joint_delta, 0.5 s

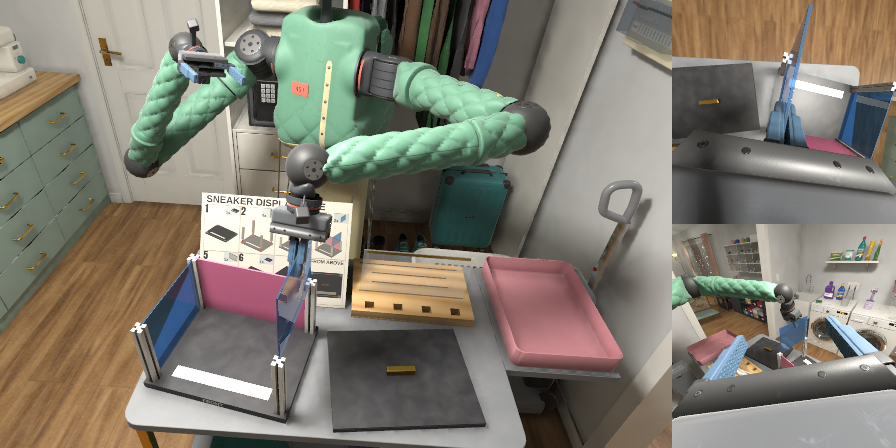R joints 45 31 -16 144 -119 67 9, 576 -62 1402, 55 84 -7, 83 -52 20, 110. L joints 101 50 -99 102 -104 76 62, 872 282 1162, 39 5 -92, 14 -99 1, 4. Torso joints 763. Base. Camera 1466 571 1767, -76 -27 -59, -37 93 5

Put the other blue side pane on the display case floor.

L492501498501492493503496
